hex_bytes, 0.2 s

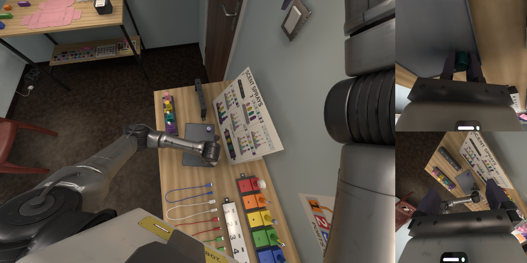R 154 159 402, 0 97 24, 91 10 -40, 94. L 57 723 121, 0 100 0, 82 0 -57, 26. Base. Head 24 69. Camera 750, 0 93 36, 100 0 0

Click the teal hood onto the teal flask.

800800800800800800000800800800800800800FE4800800800800800
